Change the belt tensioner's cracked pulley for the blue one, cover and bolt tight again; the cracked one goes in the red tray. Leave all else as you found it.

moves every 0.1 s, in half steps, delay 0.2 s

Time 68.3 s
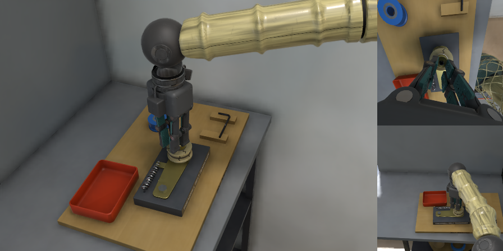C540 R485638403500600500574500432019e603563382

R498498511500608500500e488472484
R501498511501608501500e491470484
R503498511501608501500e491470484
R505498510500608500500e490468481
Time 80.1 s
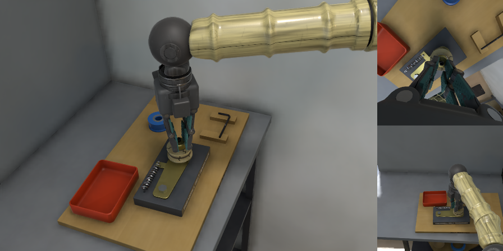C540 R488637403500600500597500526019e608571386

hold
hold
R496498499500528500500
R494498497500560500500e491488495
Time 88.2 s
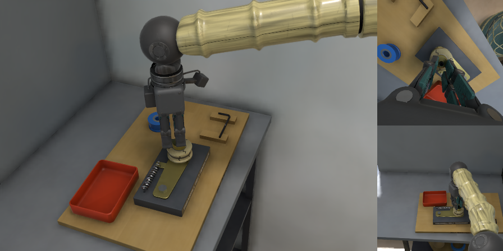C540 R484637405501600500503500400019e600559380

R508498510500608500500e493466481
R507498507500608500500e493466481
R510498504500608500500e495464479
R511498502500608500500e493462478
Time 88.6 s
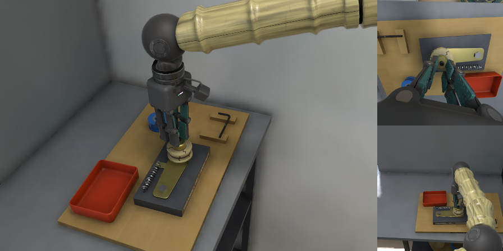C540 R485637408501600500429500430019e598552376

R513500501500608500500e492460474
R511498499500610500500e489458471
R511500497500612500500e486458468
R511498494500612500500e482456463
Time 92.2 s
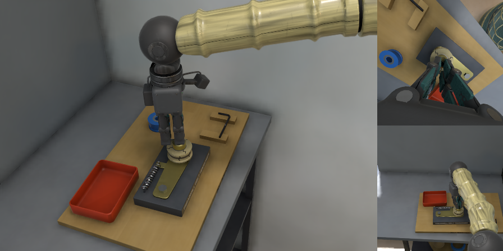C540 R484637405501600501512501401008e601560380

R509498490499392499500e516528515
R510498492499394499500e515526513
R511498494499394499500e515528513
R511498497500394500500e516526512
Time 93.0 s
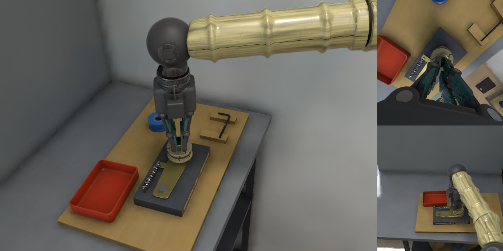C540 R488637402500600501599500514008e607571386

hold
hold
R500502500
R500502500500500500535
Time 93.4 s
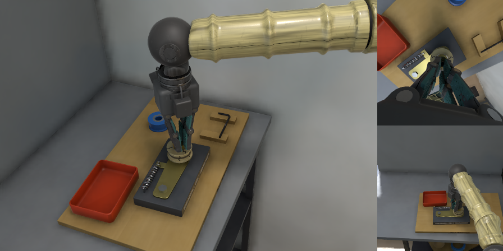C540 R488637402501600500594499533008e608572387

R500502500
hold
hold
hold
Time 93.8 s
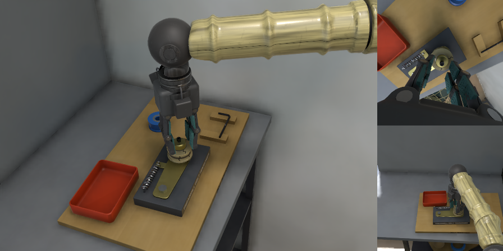C540 R488637402501600500594499533044e608572387

R496502510
R493504520
R494510516
R497512506
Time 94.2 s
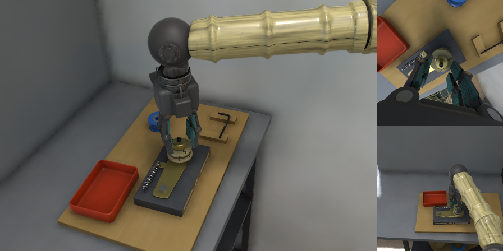C540 R488638404501600500594499533044e607572387

R500512500
R500510500
hold
hold
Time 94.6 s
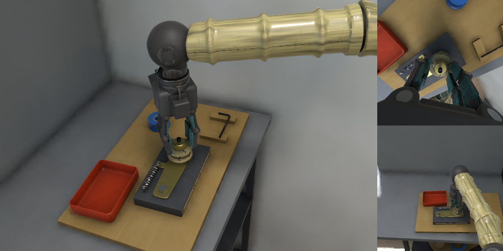C540 R487640405501600500594499533044e606574387

hold
hold
R500500500500500500475
hold
hold
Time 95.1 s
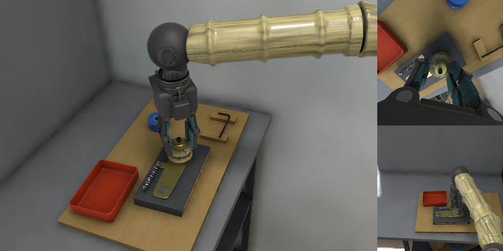C540 R487641405501600500594499533044e606574387

hold
hold
hold
R500490500
R500482500500500500490e503498500
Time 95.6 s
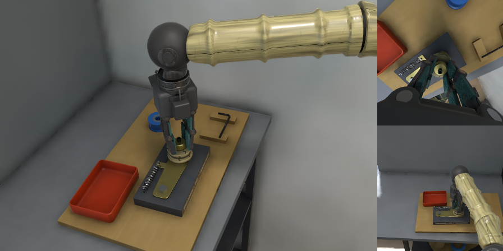C540 R487641405500600500594499533026e606574387

hold
R499496499
R500498500
hold
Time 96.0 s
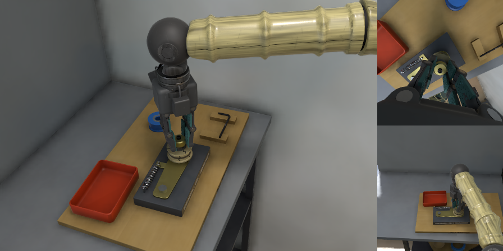C540 R487638405500600500594500533026e606574387

hold
hold
hold
R499494499
R497486500
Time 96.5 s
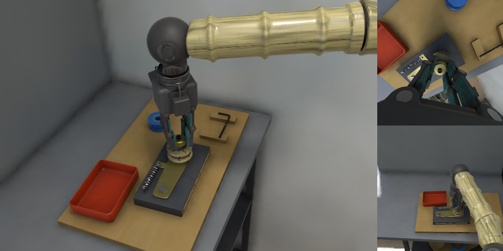C540 R487638406500600500594499533025e606573387

R486478504
R469478510
R439494520
R415516529e408528477
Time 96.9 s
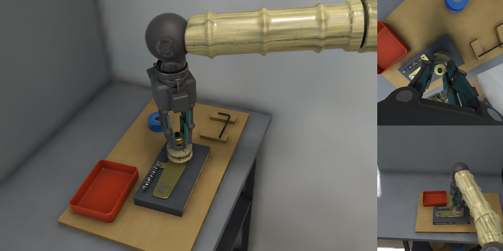C540 R486635406500600500594500533025e605572386

R408544530e400548474
R417562530e404552472
R440570522e430550480
R462568512e457542488
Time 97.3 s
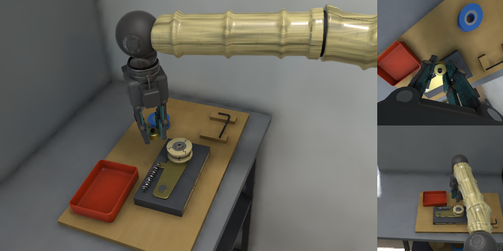C540 R470638411501600499594499533025e587578381

R483556507e481534497
R495542503e496524502
R499528501e500516503
R500518500
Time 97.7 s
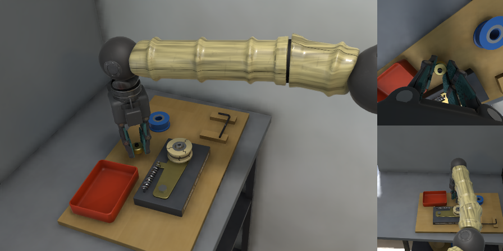C540 R461651415501600500594499533025e575587378

hold
hold
R500504500500500500519
hold
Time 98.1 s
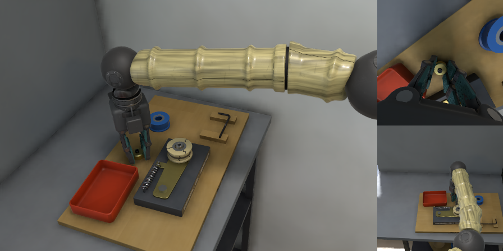C540 R461656415500600501594499533025e575589378

hold
R500504500
hold
hold
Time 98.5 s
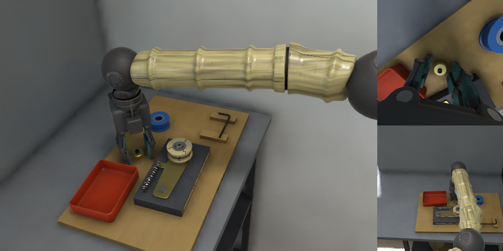C540 R461657415500600501594499533044e575589378

hold
R500492500
R501484499
R501474499
R501464499500500500534
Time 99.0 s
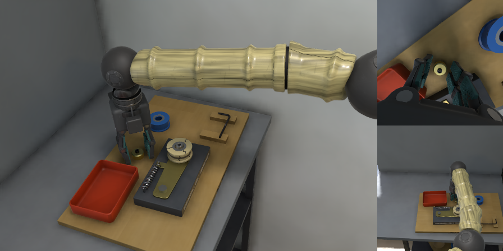C540 R461656415500600501594499533044e575589378

R505444497500496500500e508476500
R518428492500490500500
R550422483500484500500
R578426473500478500500
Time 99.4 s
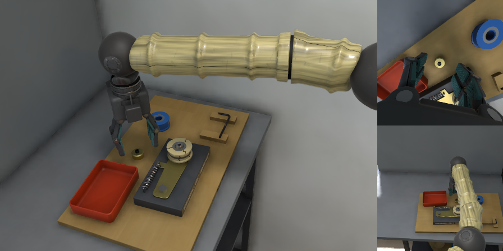C540 R462646414500600501594499535078e576585378

R597454466500476500500e614462535
R600492464497474500500e612488537
R575532473497474497500e581510527
R543552485499474499500e545524519
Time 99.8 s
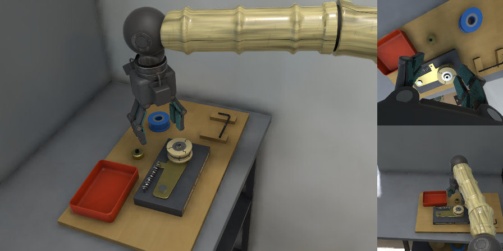C540 R479634408500600502587499550078e595574383

R515556492499476499500e516530512
R504546498499478499500e502526507
R500532500499482499500e499522504
R500518500500486500500
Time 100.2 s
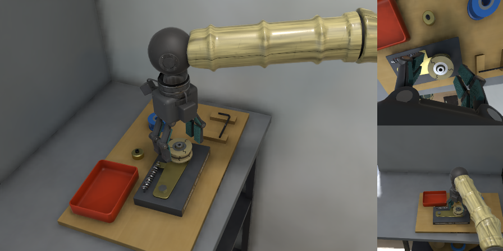C540 R487644405500600501576499565078e607577388

R500510500500492500500
hold
hold
hold
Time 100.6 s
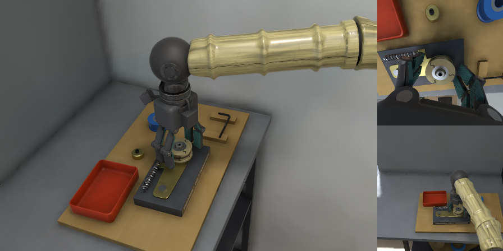C540 R487648406500600501570499572078e607581389

R501498499500500500474
hold
R500500500
hold
hold
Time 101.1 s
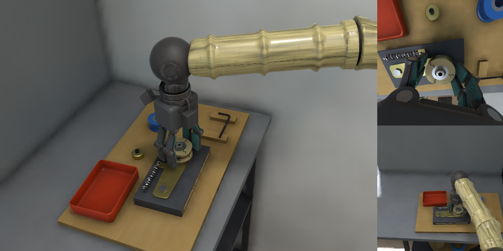C540 R488648405500600501570499572055e607581389

R499500499500500500495
hold
R500500500
hold
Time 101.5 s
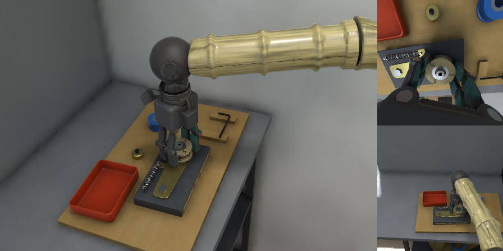C540 R487648405500600501570499572055e607581389

hold
R500494500
R500486500
R499476499
R499468499
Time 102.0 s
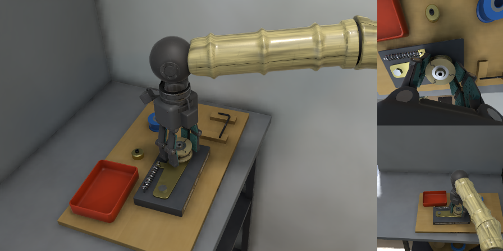C540 R487647406500600500570499572055e607580389

R500458500e501484496
R497452497e497482494
R478458488500494500500e478486491
R452466476500486500500
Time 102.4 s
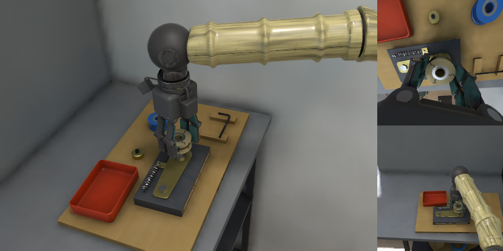C540 R487640405500600501570499572055e607577388

R421482459500478500500
R400494447500474500500e405502468
R391508442501470499500e393518463
R389520443501468501500e393526460
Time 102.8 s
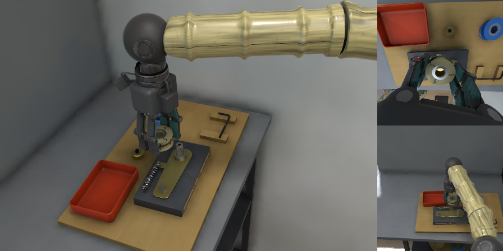C540 R475634399500600500560500580055e597574384

R400536447501470501500e404530460
R414546455501472501500e416534462
R445544472501476501500e449530476
R474538487500482503500e477526493
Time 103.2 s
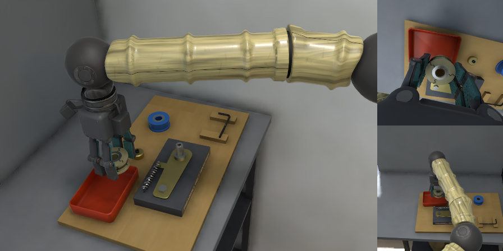C540 R452639387501600500541499591055e574579376

R494520497
hold
hold
hold
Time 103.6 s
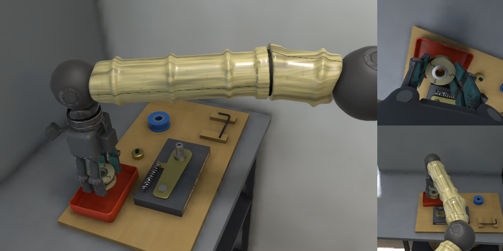C540 R447646384500600500531500595055e567585373

hold
R502510504
R500522506
R500532506
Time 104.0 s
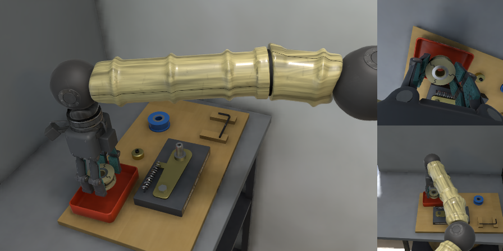C540 R447646384500600500531500595055e567585373

R500536503
R500534500
R501526499e497516503
R501516499e497512503
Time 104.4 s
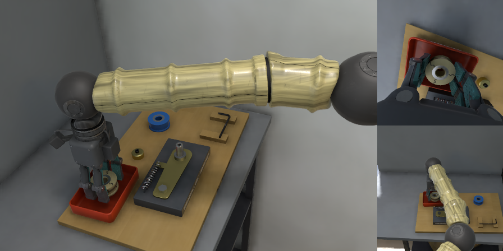C540 R447653385500600500531500595055e567587373

R500508500e499508501
Re497502500
R499502499
hold
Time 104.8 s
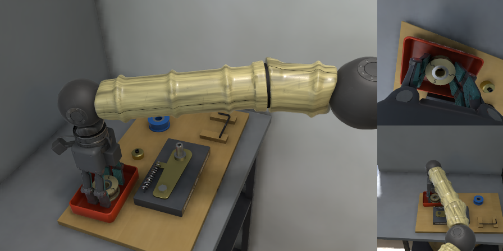C540 R447656385500600500531500595055e567590374

hold
R500500500
hold
hold
hold
R500500500500500500515
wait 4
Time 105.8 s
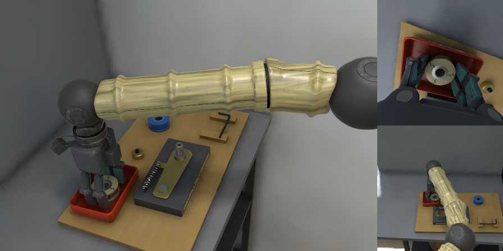C540 R447656385500600500531500595071e567590373

hold
R501490499
R501480499
R500464500501498499500
R500454503501500499512
R510452522500510500500e507478501
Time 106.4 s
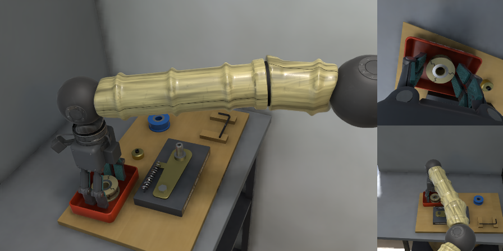C540 R447654385500600500531500595070e567589373

R522460547500522500500e519490509
R537472582500532500500
R545480605500538500500
R551484616500542500500e526500516
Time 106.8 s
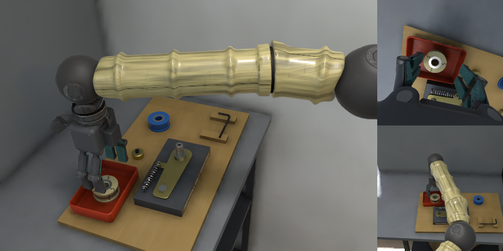C540 R449645390500600501538499592082e569584373

R553492618500546500500e522508514
R552500619500548500500e513508509
R549506616501548501500e507512507
R547512609503546500500e496524504
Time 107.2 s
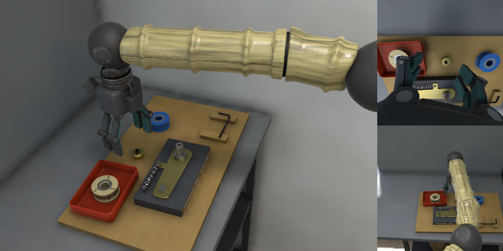C540 R460641414500600500565500576082e574584377

R543518598501542499500
R529522569501534499500
R515522537503526500500
R505514512503514500500
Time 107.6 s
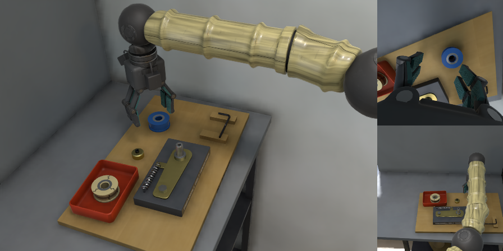C540 R470644438500600500587500550082e573588377

R502506504
R500500500
hold
hold
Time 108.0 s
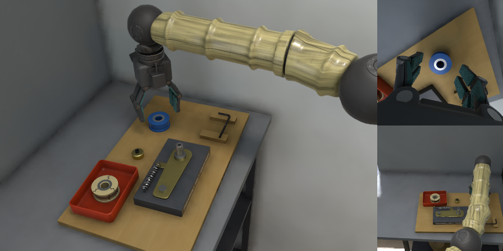C540 R472647444500600500592499538082e572590377

hold
R500510500
R500522500
R500534500
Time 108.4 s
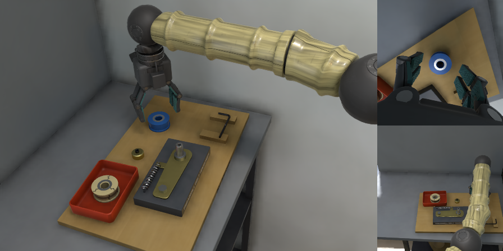C540 R472647444500600501592499539082e572590377

R500536500
R499534499
R499528499
R500516497
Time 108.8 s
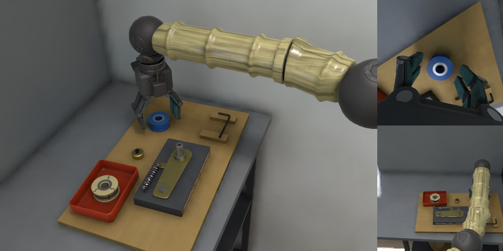C540 R472654444500600501592499539082e573593378

hold
hold
hold
R499500501500500500470
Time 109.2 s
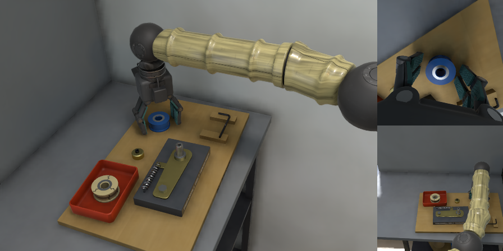C540 R472657443501600501592499539082e573595378

hold
hold
hold
hold
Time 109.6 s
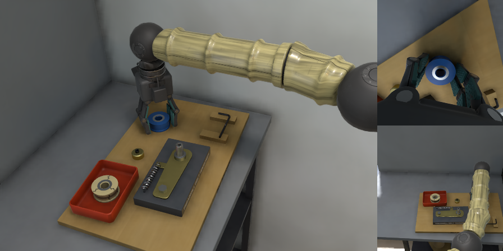C540 R472657444501600501592499539056e573595378

hold
R500494500500500500494
R501486499
R501468496
R504452490e513478504
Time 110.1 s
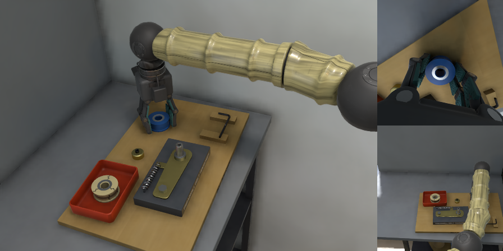C540 R472657444501600501592499539056e573595378

R511436472e536464514
R520428451e562446521
R530430430e578438524
R535446413e586446524
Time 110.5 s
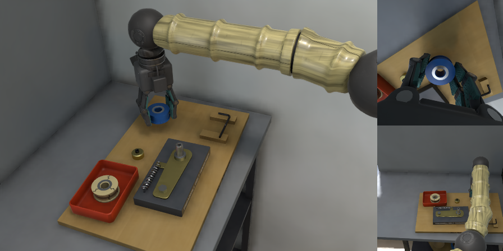C540 R473645439501600501592499539056e577589379

R539466403e585458522
R540480402e576466517
R538496407e563478514
R533510419e550488510
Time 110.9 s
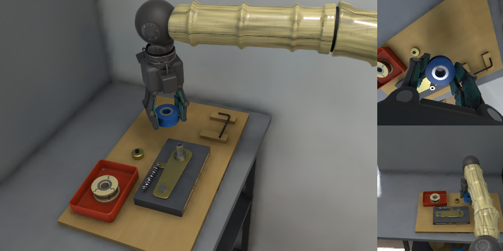C540 R481635421500600502592499539056e595577384

R523518445
R511520470
hold
hold
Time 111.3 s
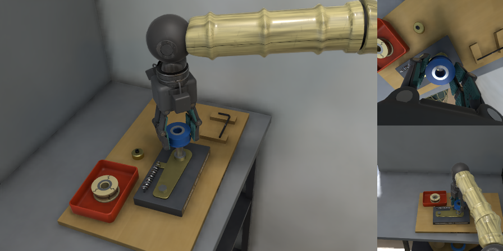C540 R487637406500600501592499539056e606573387

R500500500
R501500499
hold
R500502500
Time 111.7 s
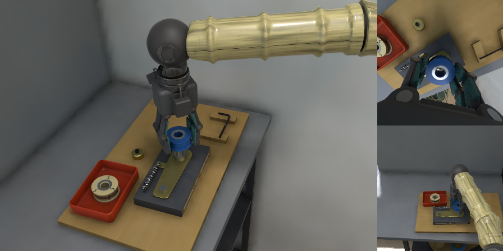C540 R487639405501600501592499539056e606574387

R500506500
R500510500
R500508500
R500508500
R499506499
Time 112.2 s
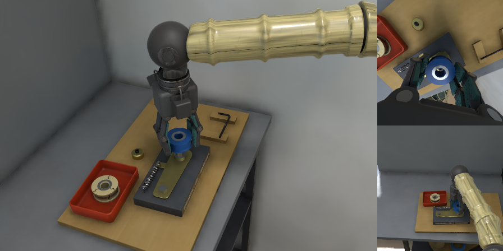C540 R488640405501600501592499539056e606574387

R499504499
hold
hold
hold
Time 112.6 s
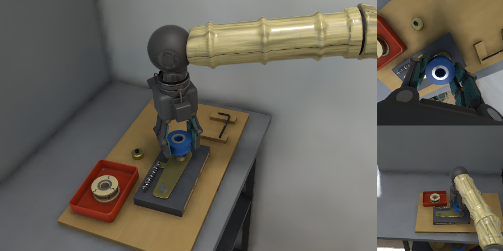C540 R487642405501600501592499539056e606575387

R500506500
R501512499
R501518499e502514504
R500518500e502516504
R500518500
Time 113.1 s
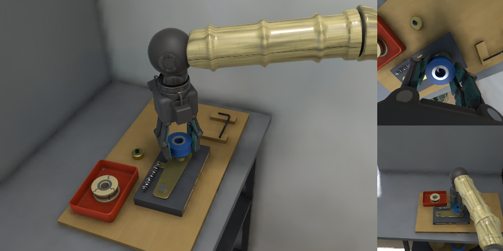C540 R487644405500600501592499539056e606575387

R500514500
R500512500
R500508500
hold
